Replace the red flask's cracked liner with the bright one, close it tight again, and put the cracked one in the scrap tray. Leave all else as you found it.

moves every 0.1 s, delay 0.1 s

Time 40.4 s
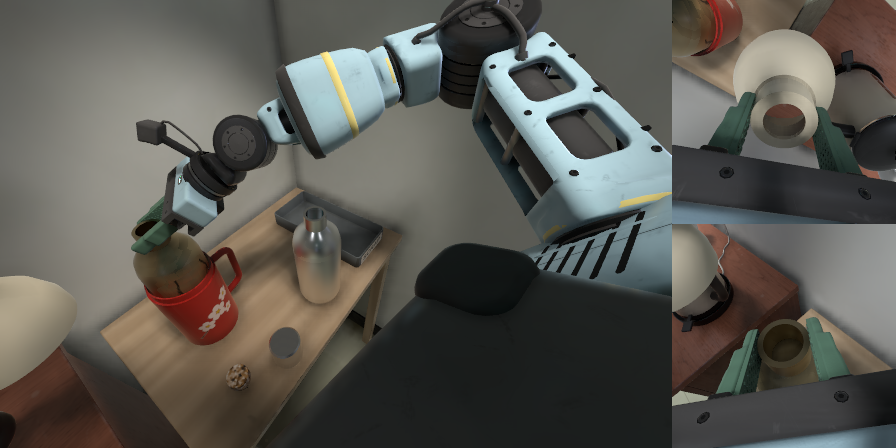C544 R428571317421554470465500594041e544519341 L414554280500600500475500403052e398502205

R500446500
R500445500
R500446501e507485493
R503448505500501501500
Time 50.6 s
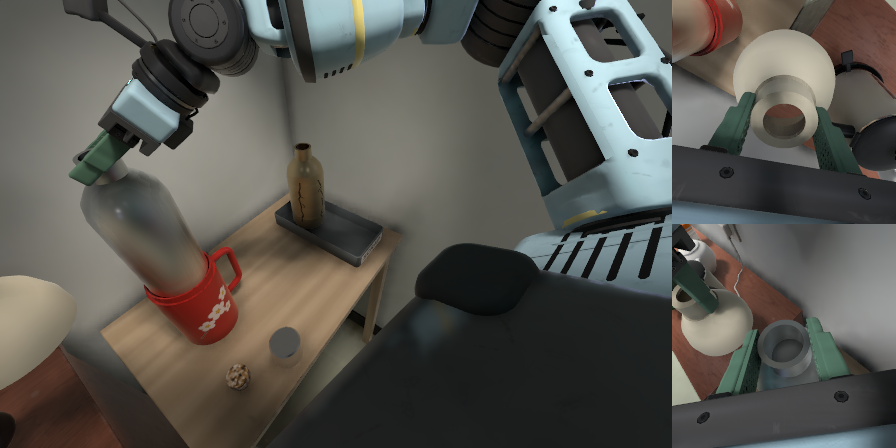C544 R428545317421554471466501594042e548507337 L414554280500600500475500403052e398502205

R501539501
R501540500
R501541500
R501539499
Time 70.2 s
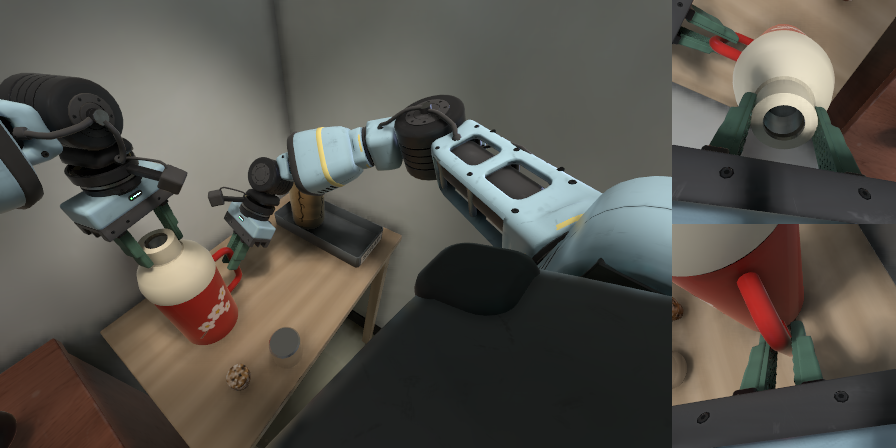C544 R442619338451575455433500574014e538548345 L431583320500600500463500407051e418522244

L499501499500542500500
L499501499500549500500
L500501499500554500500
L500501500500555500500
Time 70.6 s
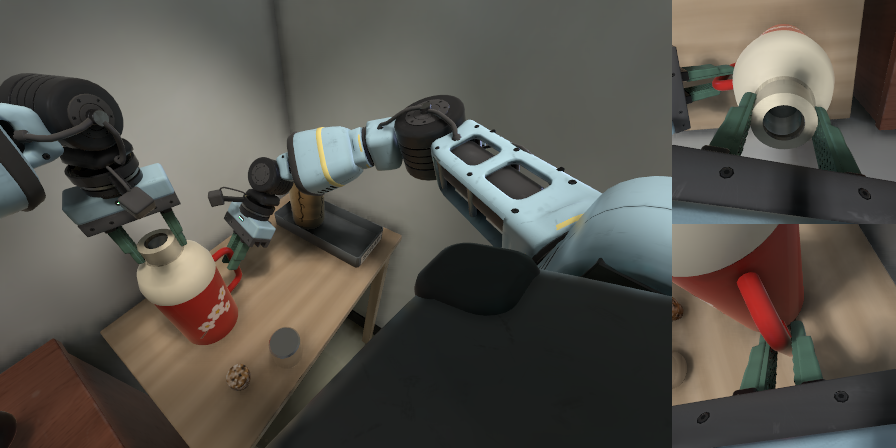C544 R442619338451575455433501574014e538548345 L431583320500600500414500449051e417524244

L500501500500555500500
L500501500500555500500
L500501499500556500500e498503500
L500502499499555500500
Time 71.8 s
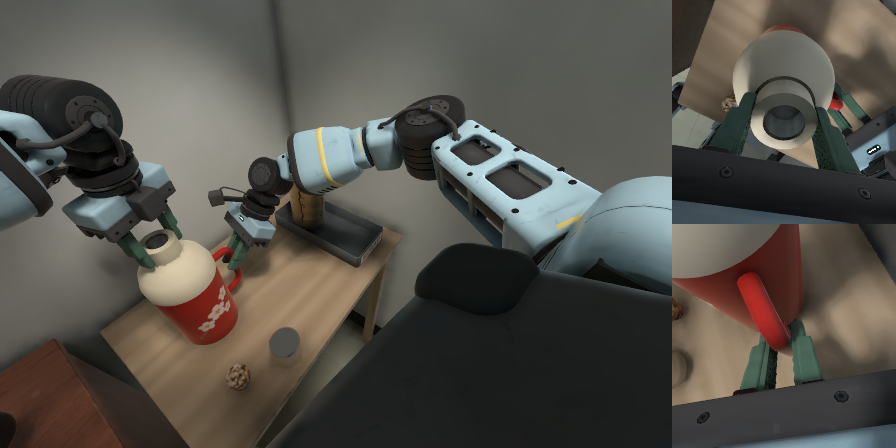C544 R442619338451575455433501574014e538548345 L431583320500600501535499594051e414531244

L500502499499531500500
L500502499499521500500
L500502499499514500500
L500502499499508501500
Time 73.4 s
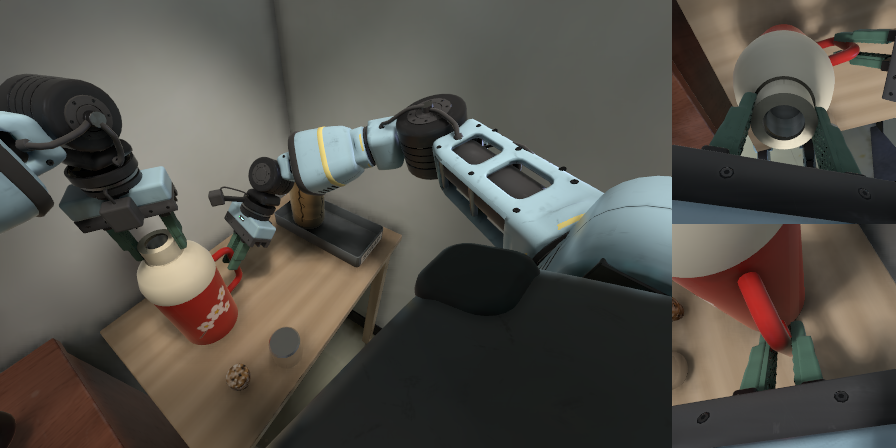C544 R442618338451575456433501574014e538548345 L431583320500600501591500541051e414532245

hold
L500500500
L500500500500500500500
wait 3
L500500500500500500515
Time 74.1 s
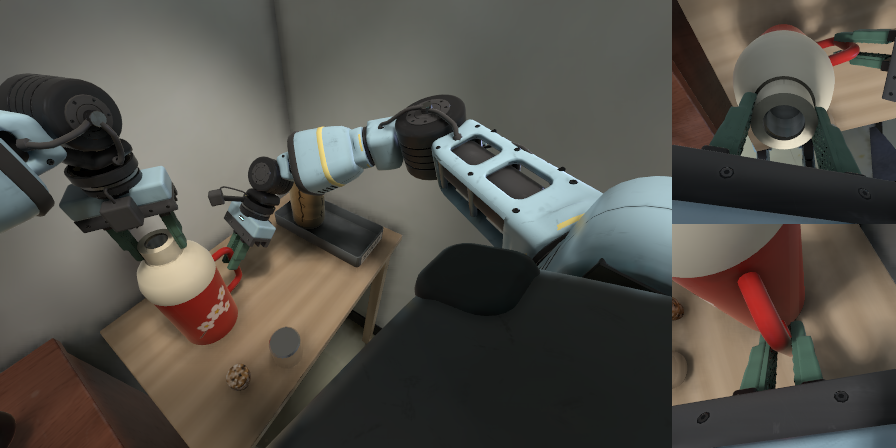C544 R442618338451575455433501574014e538548345 L431583320500600500591500542051e414532245

L500500499500501500500
L501501499500503500500
L500501500500503500500
L500501500
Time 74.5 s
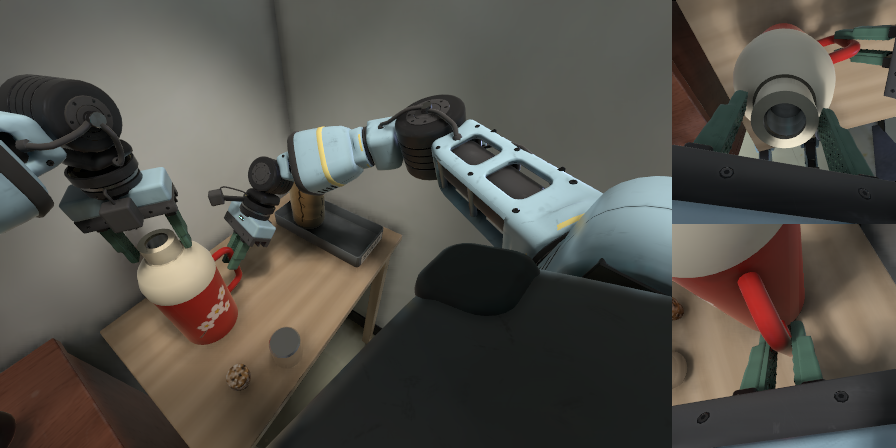C544 R442618338451575455433501574014e538548345 L431583320500600500592500539066e414532244

hold
hold
L500499500
L500498500
L500491500
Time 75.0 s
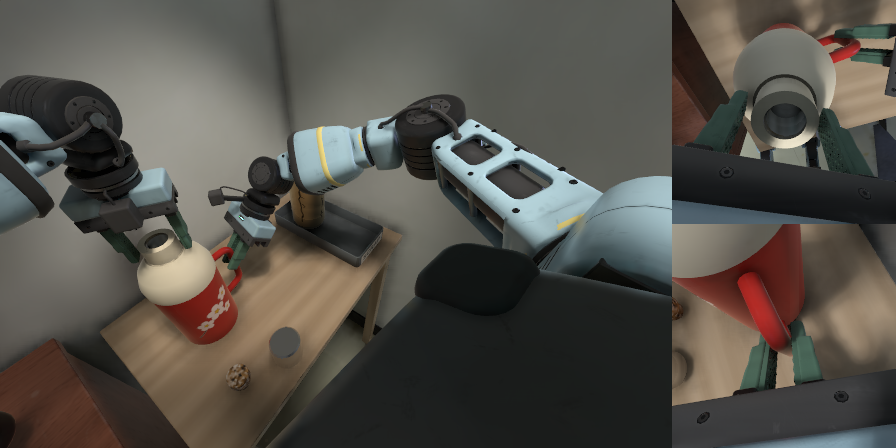C544 R442618338451575455433501574014e538548345 L431583320500600500592500539066e414532244

L500482500500501501503
L505476494500497501500
L512474486500491500506
L520481476500484500500
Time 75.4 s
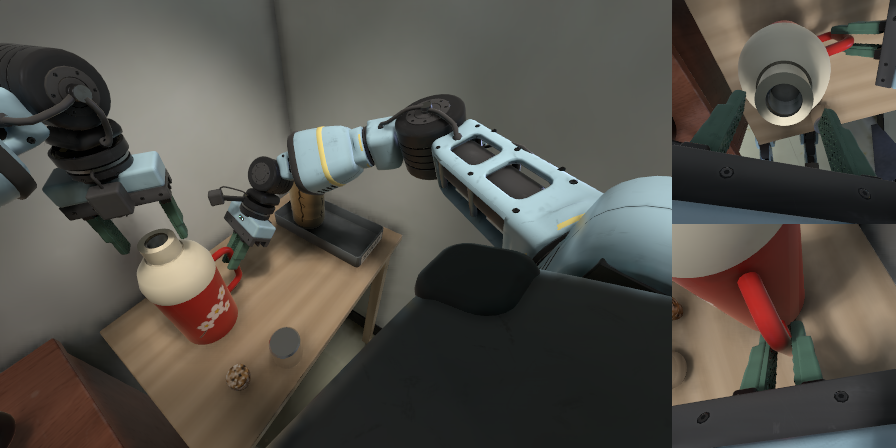C544 R442618338451575455433501574014e538548345 L433575318499600500591500542075e414529244

L527494467500478500506
L531503462500475499500
L532505461499474499505
L531513463499475499500e491494489
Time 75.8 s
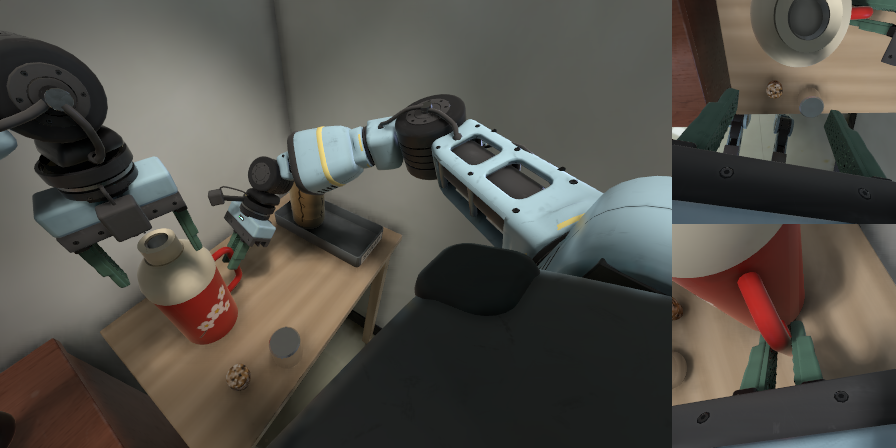C544 R442618338451575455433501574014e538548345 L445573304499600501572500569086e408524237

L527524467500478500500
L521535474500483500500
L515543483499489499500
L509548490499493499500
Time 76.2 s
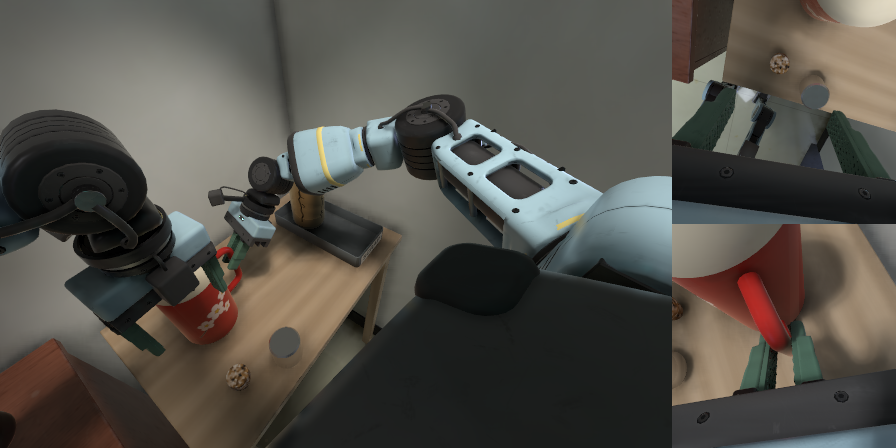C544 R442618338451575455433501574014e538548345 L455585291499600500549500587086e404524233

L504550495500497500503
L502551498500499500500e499524505
L501551499e500526505
L500550500e501527505
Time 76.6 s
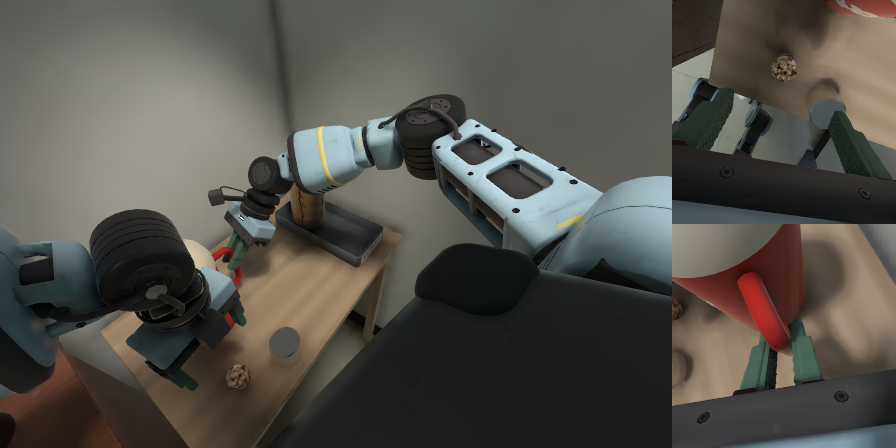C544 R442618338451575455433501574014e538548345 L457607289499600500544500590089e403534235

L499549500e502527504
L500543499e503524504
L500533499e503518503
L500519500
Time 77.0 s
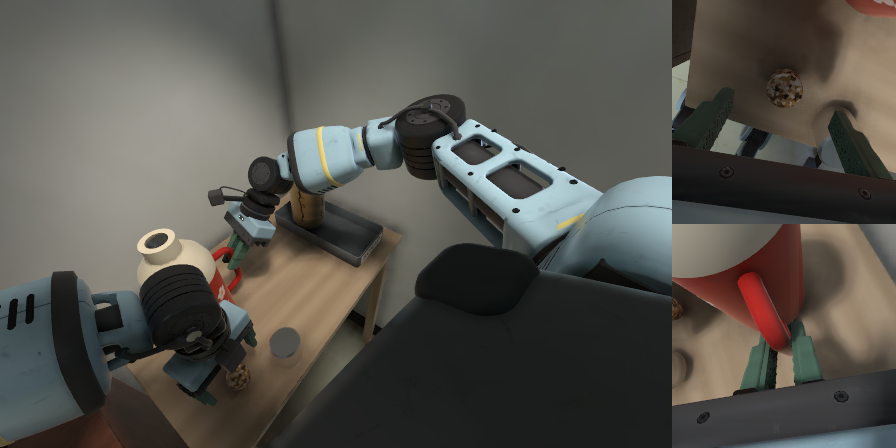C544 R442618338451575455433501574014e538548345 L457627289500600500545500590089e404546237

L500506501
hold
hold
L499507500500500500491
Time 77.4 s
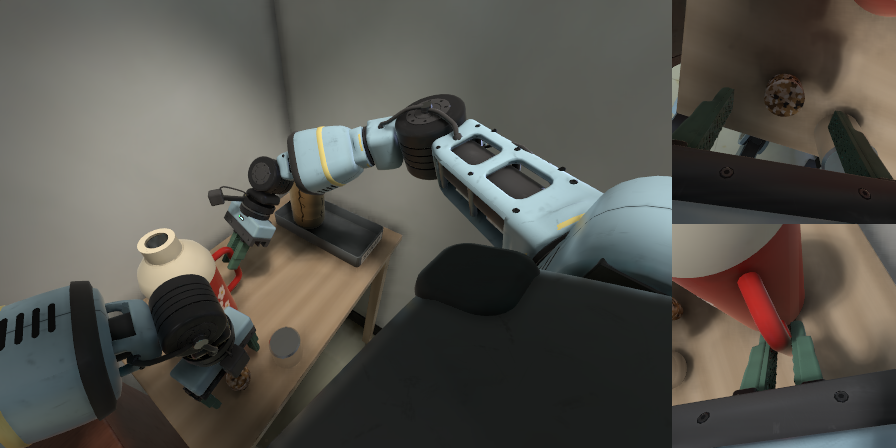C544 R442618338451575455433501574014e538548345 L457630289500600500545500590089e405549238

L498514500500500500466
L499517499
L500515500
L500509500
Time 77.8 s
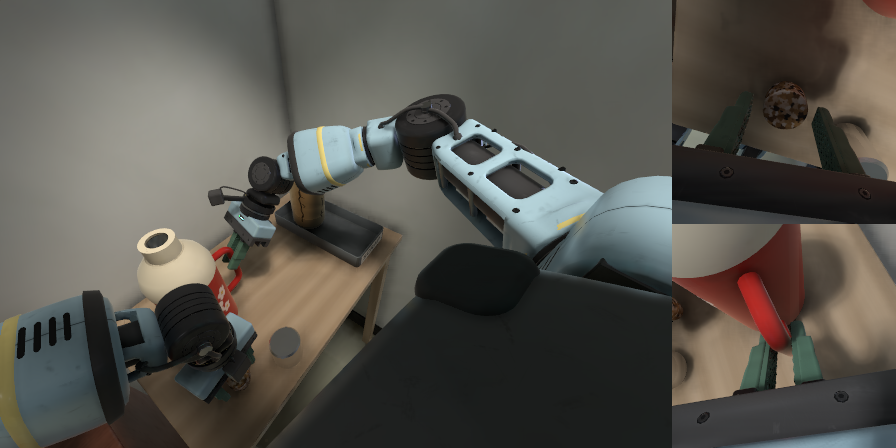C544 R442618338451575455433501574014e538548345 L456636289500600500545500590055e405552238

L500503500
hold
L500500499500500500467
hold
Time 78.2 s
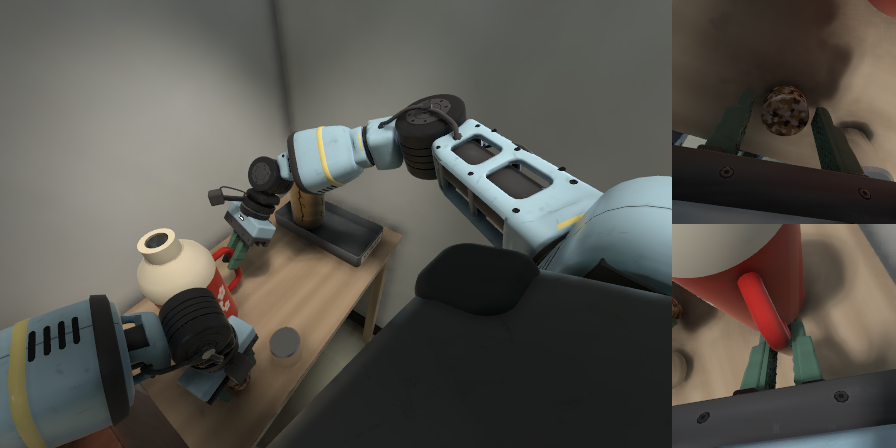C544 R442618338451575455433501574014e538548345 L456637289499600500545500590055e406554238

L500500500
hold
hold
hold
L500489500
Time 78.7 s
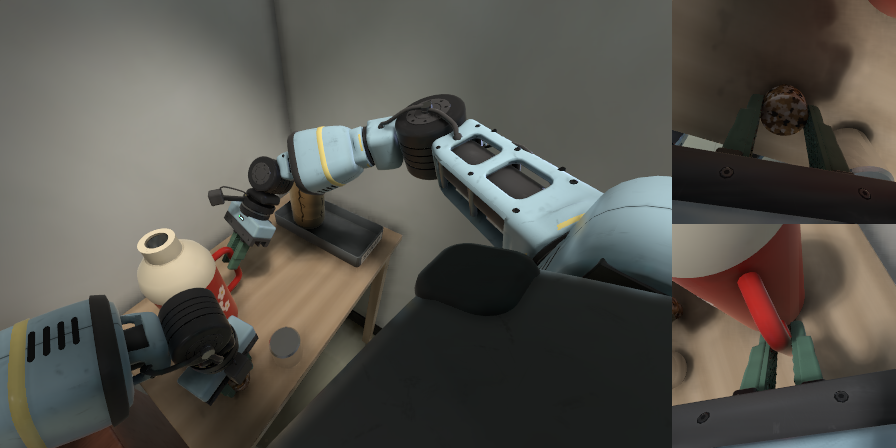C544 R442618338451575455433501574014e538548345 L456637289499600500545500590038e406554238

L500476500
L500463500
L500455500
L500450501
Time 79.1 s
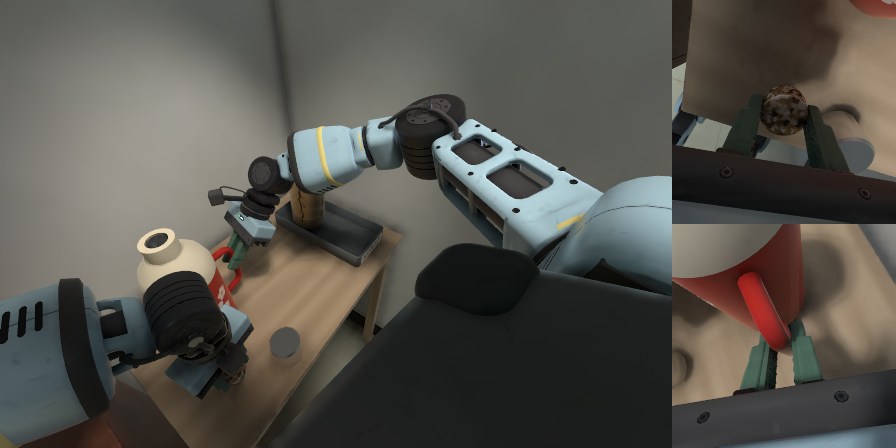C544 R442618338451575455433501574014e538548345 L456625289499600500544500590038e404548237

L500449500e498468495
L500449500
L500450500
L500450500
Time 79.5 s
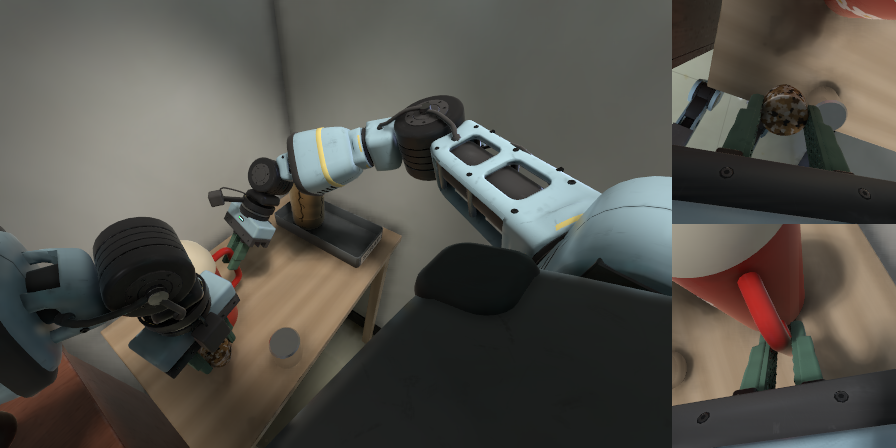C544 R442619339451575455433501574014e537548345 L456603289500600500544500590038e403536235

L499449501500501500500
L495450505500503500500
L491453511500505500500
L484460520500510500500
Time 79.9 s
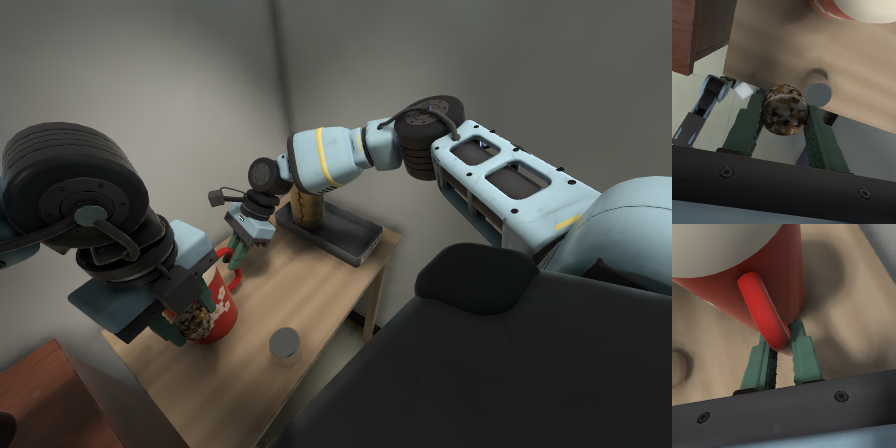C544 R442619339451575455433501574014e537548345 L455581291500600500547500588038e403525233

L478468528500515500500
L473481534500518500500e511499511
L470492538500520500500e513504514
L468498540500521501500e517505517
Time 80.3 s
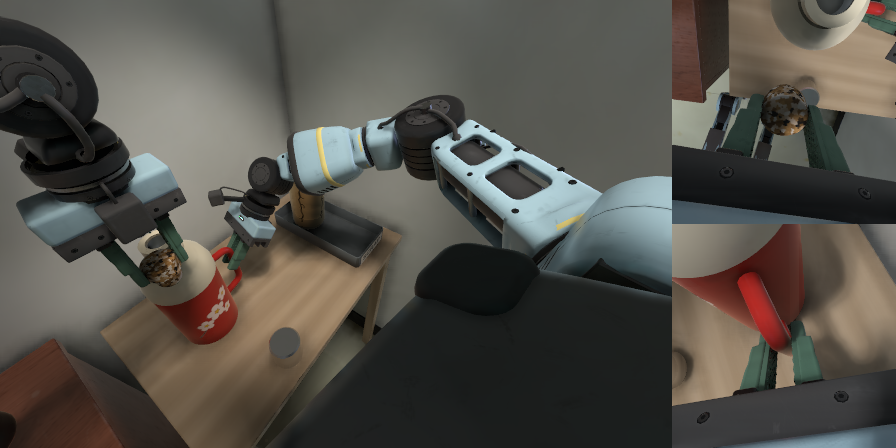C544 R442618338451575455433501574014e538548345 L445569303501600500567500575038e407521235

L469500538501520501500
L474503532501517501500
L481505524501513501500
L490510513
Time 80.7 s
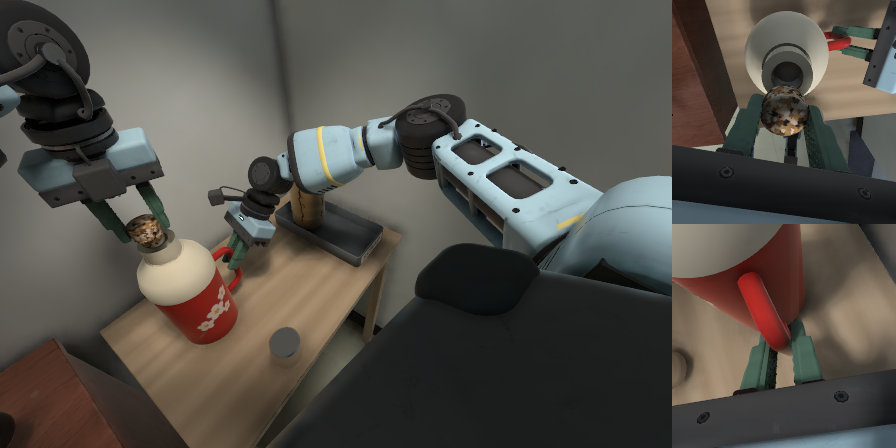C544 R442618338451575455433501574014e538548345 L433569318500600500584500554038e415524243

L497513504
L500510500500500500500
L500503499
hold
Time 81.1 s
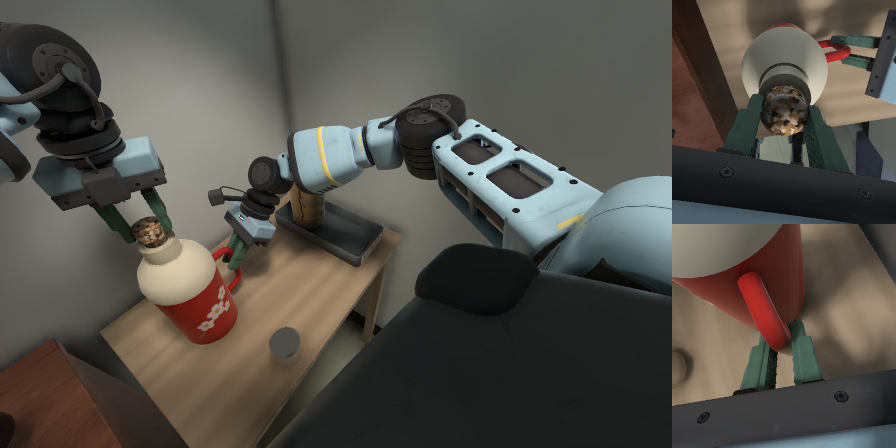C544 R442618338451575455433501574014e538548345 L431573320500600500586500551038e417527245

hold
L500502500500504500500
L500503500500509500500
L501504500500513500500
L500504500500516500500
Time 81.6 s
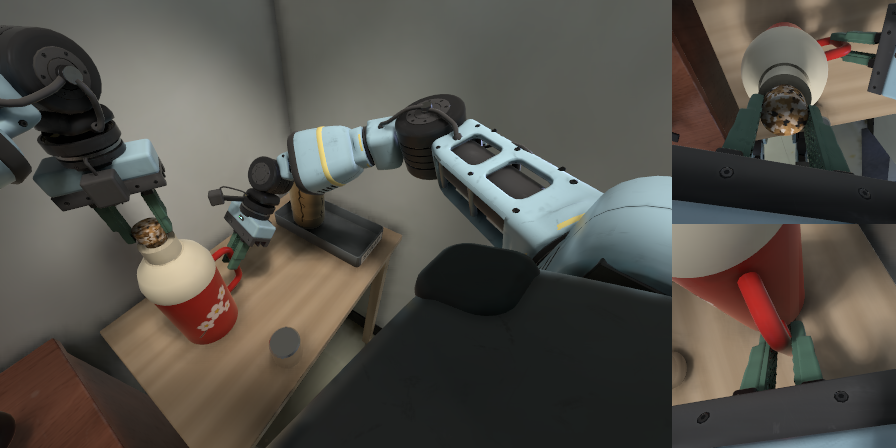C544 R442618338451575455433501574014e538548345 L431573320500600500589500545038e416527245

L500504500500518500500
L500504500500517500500
L500505500500511500500
L500506500
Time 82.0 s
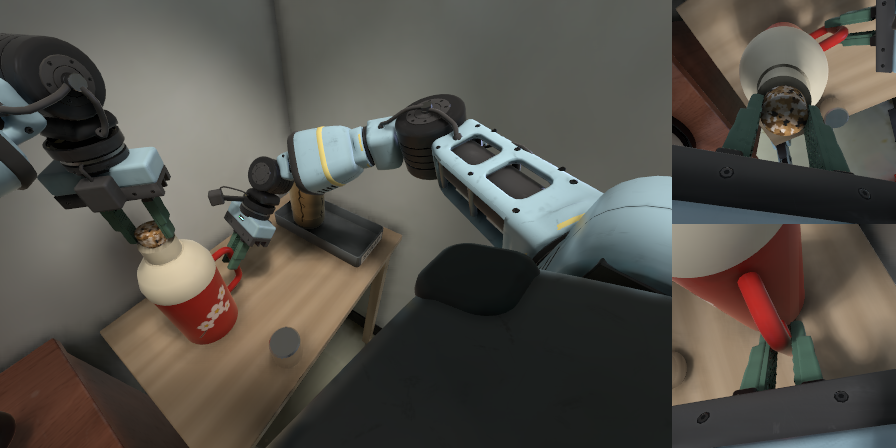C544 R442618338451575455433501574014e538548345 L431575320500600500598500521038e416529245

L500507500
L500510500
L500512500
L500512500
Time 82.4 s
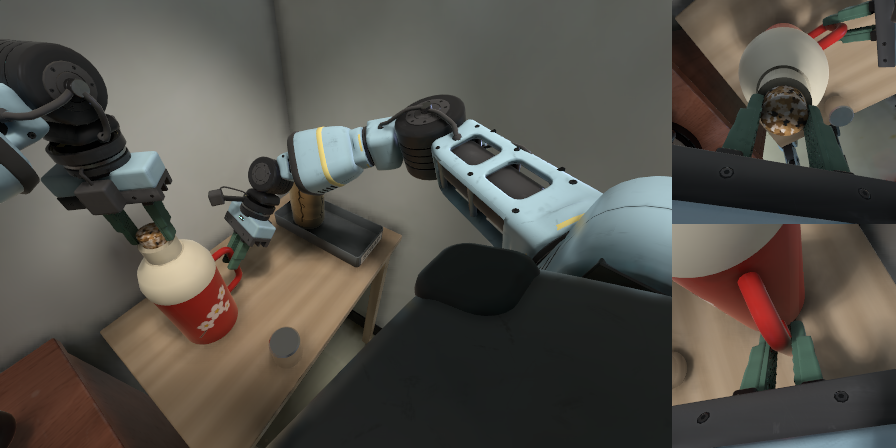C544 R442618339451575455433501574014e538548345 L431576320500600501598500518038e415529245

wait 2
L500508500
L500504500
L500501500
L500498500
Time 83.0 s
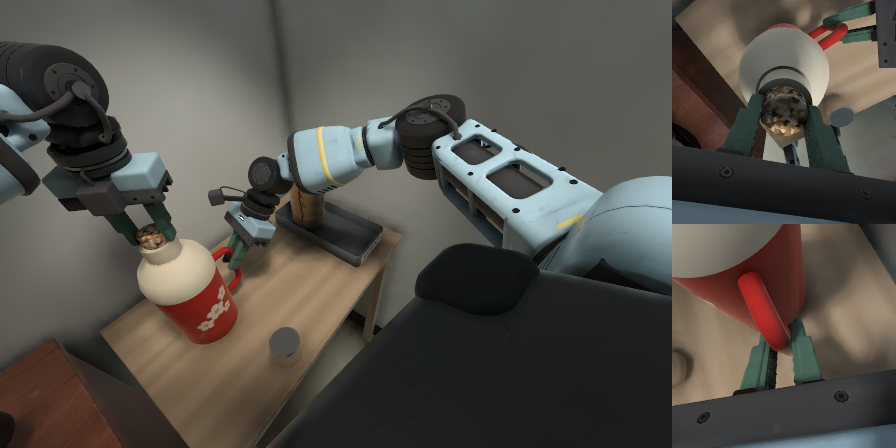C544 R442618338451575455433501574014e538548345 L431576320500600501598500518038e415529245

L500497500
hold
hold
L501501500
L500504500
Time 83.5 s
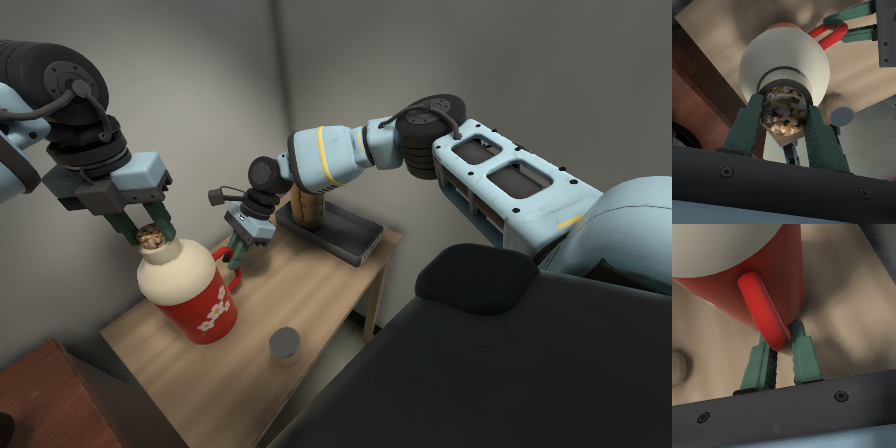C544 R442618338451575455433500574014e538548345 L431576320500600500598500518038e416529245

L500505500
hold
L500503500
L500501500500500500521
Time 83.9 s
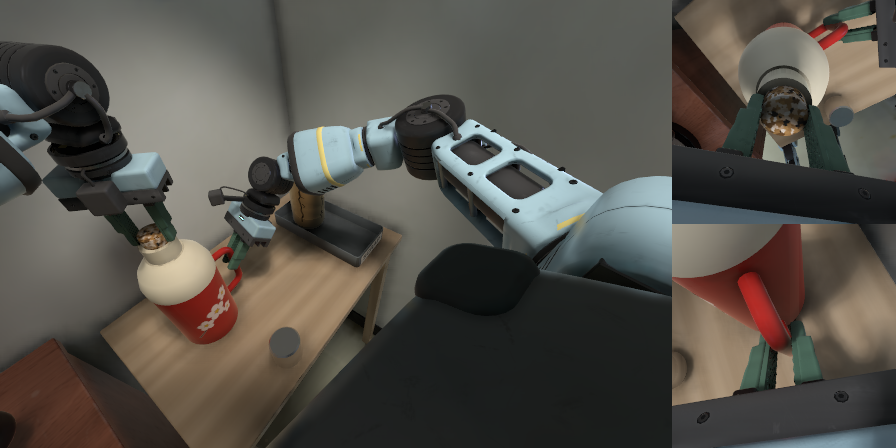C544 R442618338451575455433501574014e538548345 L431576320500600500598500518038e415529245

hold
hold
L500500500
hold
hold
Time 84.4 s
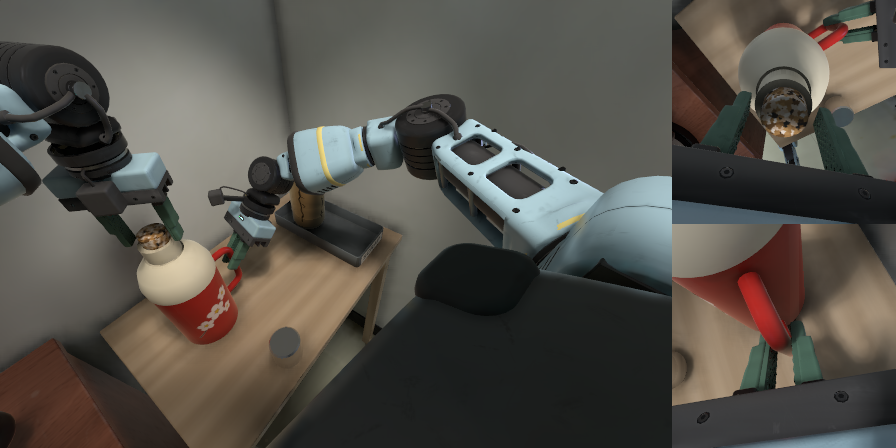C544 R442618338451575455433501574014e538548345 L431576320500600500598500518059e416529245

L500488500
L503476499500498500507
L514476494500491500500
L527483489500482500513
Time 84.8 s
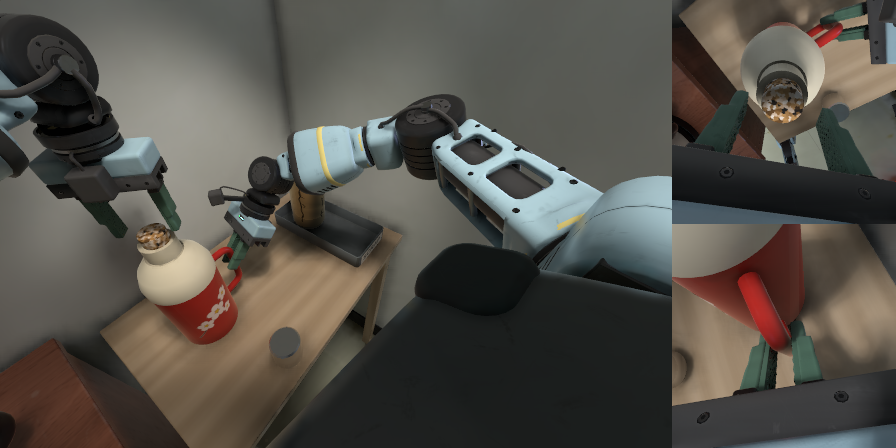C544 R442618338451575455433501574014e538548345 L433570320500600500598500521066e417527245

L539492484500473500500
L547500481500468500511
L550502480500466500500e505489500
L552504480500465499510e508488501
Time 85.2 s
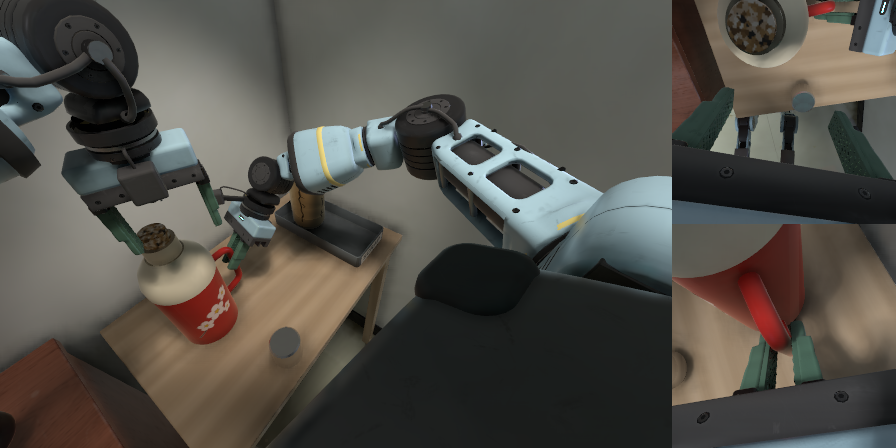C544 R442618338451575455433501574014e538548345 L450567313499600501581500559089e417523243

L549508481499467499500
L545516482499469499505
L535530486500475500500
L524543490500483500500
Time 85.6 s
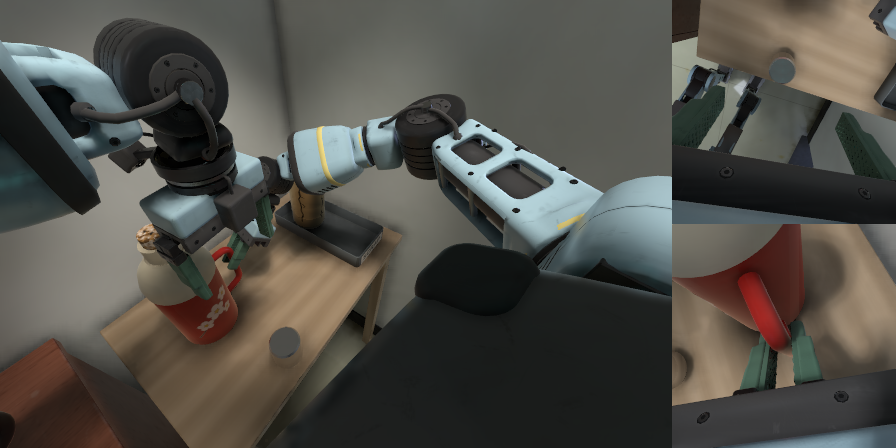C544 R442618338451575455433501574014e538548345 L471573304500600500545500589104e421519245

L514551494500490499500
L507555497500495499500e500525508
L503555499e500525506
L501555499e501526506
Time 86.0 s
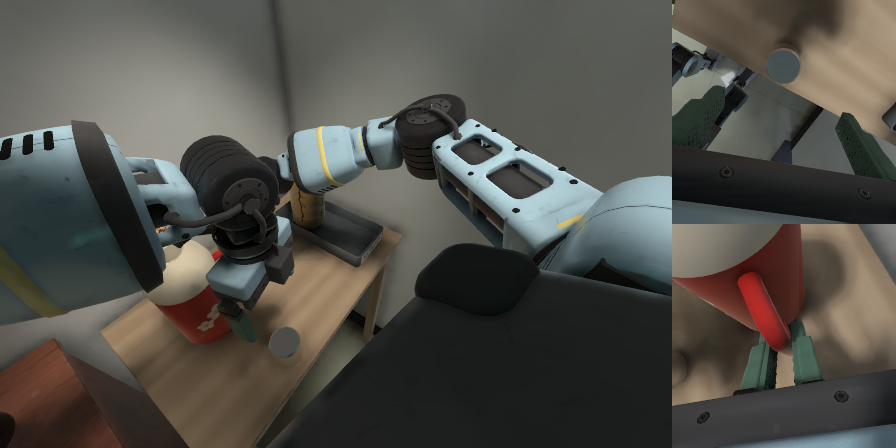C544 R442618338451575455433501574014e538548345 L476596302500600500532500595104e422528248

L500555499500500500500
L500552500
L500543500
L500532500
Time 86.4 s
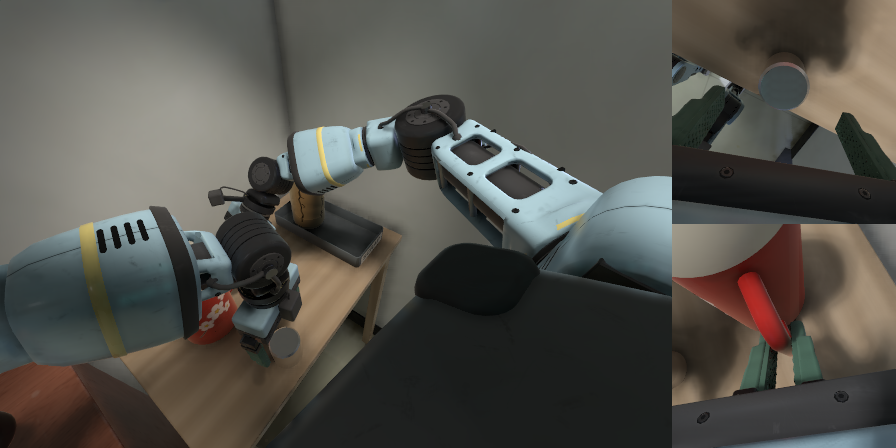C544 R442619338451575455433501574014e538548345 L477619302500600500532500595104e423540251

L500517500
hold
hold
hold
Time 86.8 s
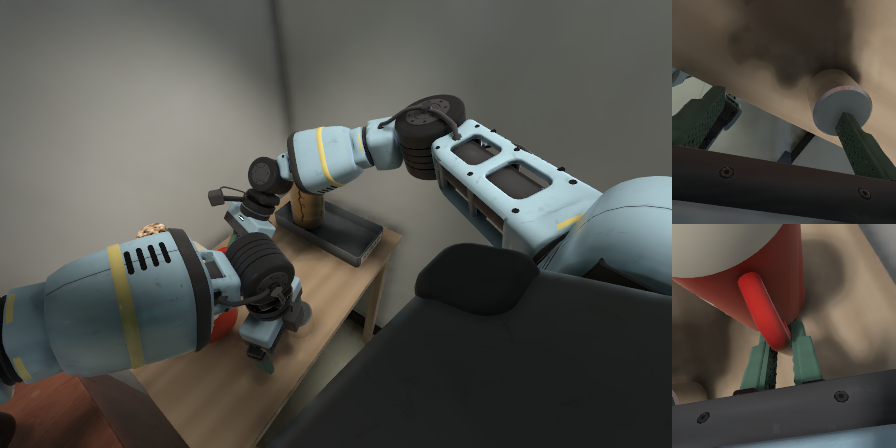C544 R442619338451575455433501574014e538548345 L477625302500600500532500595104e424545252

hold
L500499501500503500500
L501498503501507501500
L503496507502513502500
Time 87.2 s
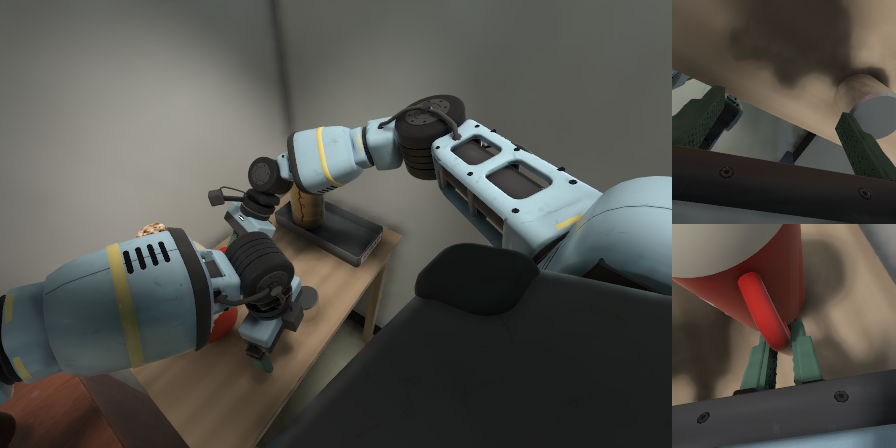C544 R442619338451575455433501574014e538548345 L477625303500600500535500594104e424545252

L504495510503518503500
L504494512504523503500
L505494514504526503500
L506495515505528504500
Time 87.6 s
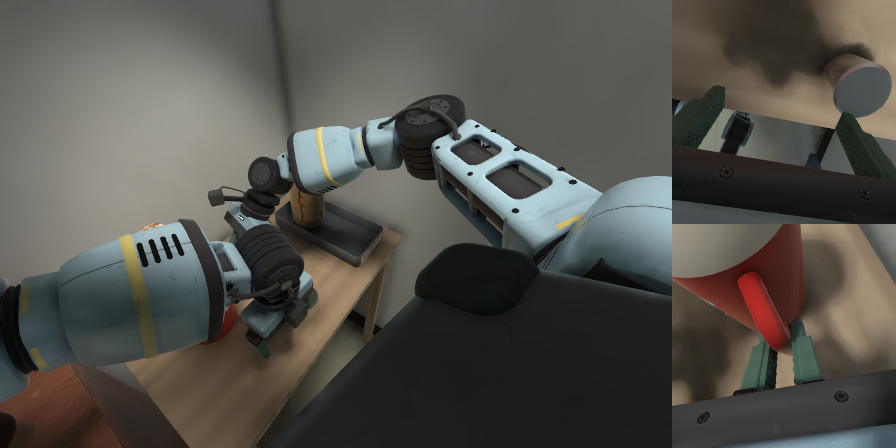C544 R442619338451575455433501574014e538548345 L478623307497600506561498579104e426544253

L506497515505529504500
L506500515504529504500
L506501515504528503500
L506502513504524503500e502511501
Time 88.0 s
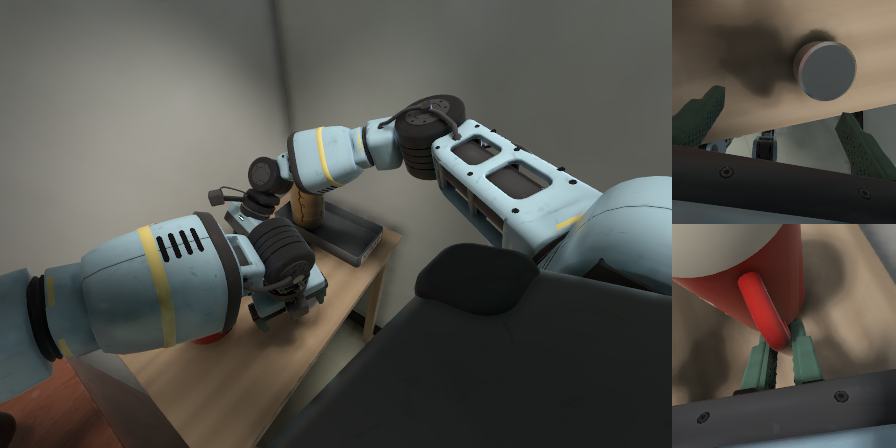C544 R442619338451575455433501574014e538548345 L481622314495599514589498545104e430544255

L504502511504520503500
L503502507503515502500
L502500505502510501500
L501501502
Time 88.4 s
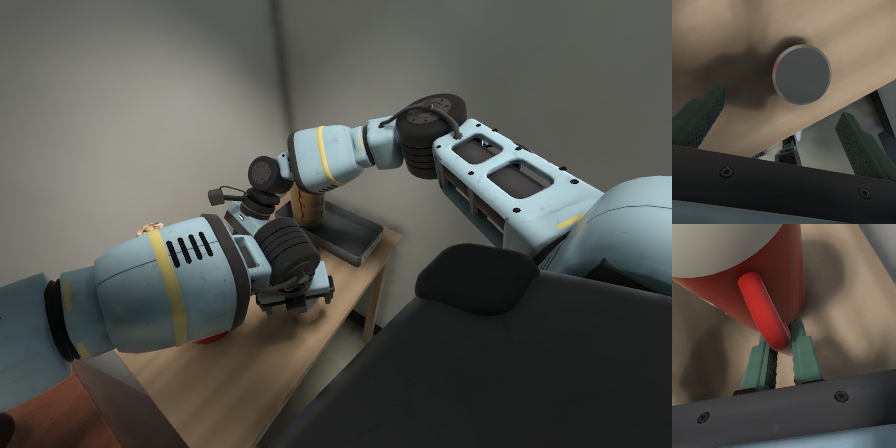C544 R442618338451575455433501574014e538548345 L483622318496598520598500519104e432546255

hold
L500500500500500500500
hold
L501500501
L502501504502503500500
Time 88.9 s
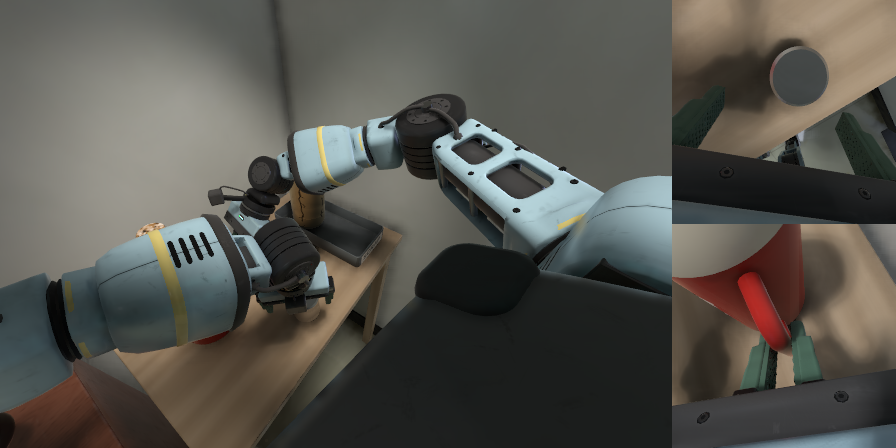C544 R442618338451575455433501574014e538548345 L483623318497598521599500517104e432547255

L503504508504506501495e500509499
L503509511506508501500e501514500
L503515514506508500487e503518500
L502522513504505500500e505524500
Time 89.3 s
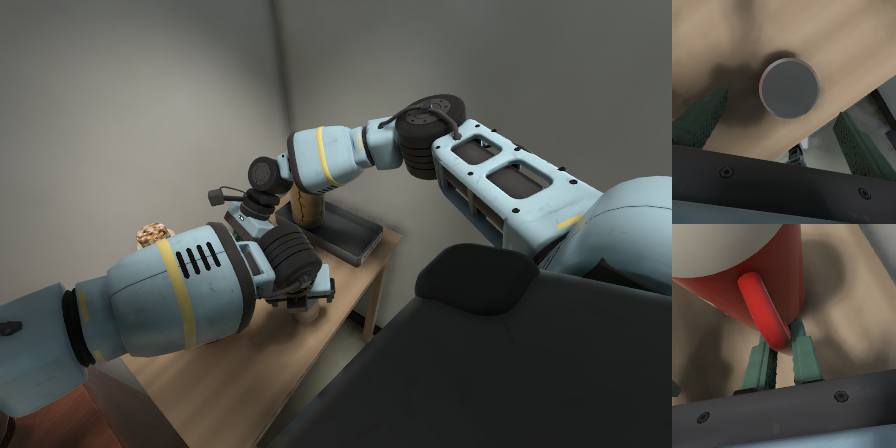C544 R442618338451575455433501574014e538548345 L484626323498596527600500507092e432550256

L501526510502502500490e508531500
L501525507e508531498
L500520506e507526497
L499512503e505516499
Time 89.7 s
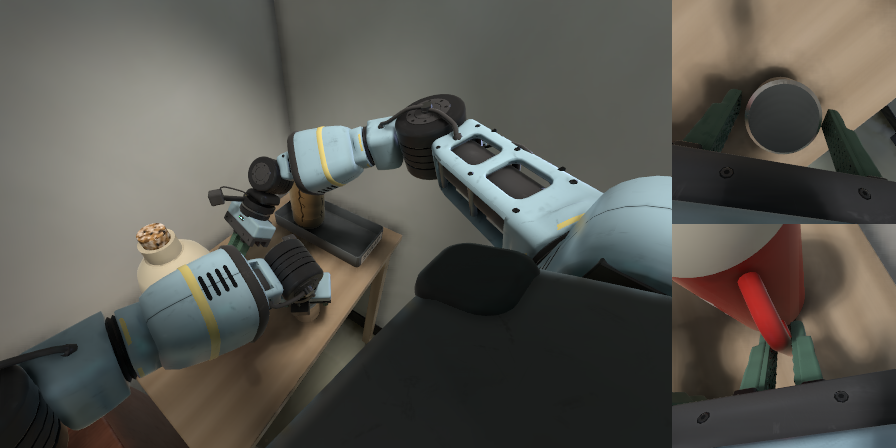C544 R442618338451575455433501574014e538548345 L485636327499596529600500504076e435562255

hold
hold
L500500500500500500480
hold
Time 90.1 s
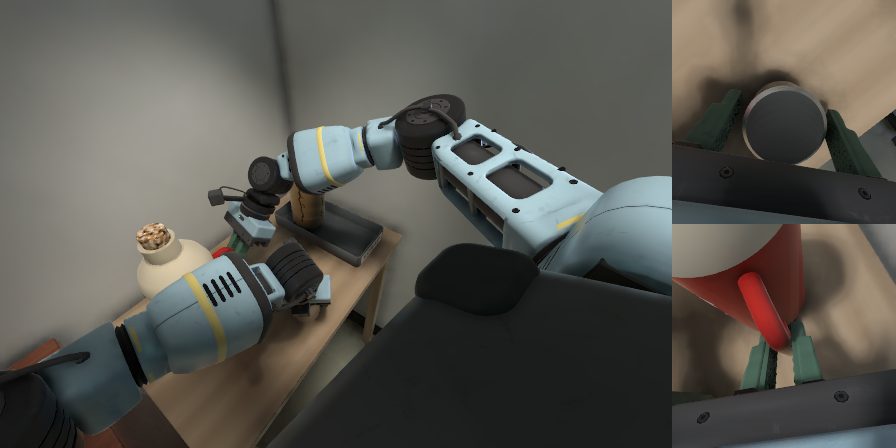C544 R442618338451575455433501574014e538548345 L484638327499596529600500504074e436566254

hold
hold
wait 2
L500488500
L499475499
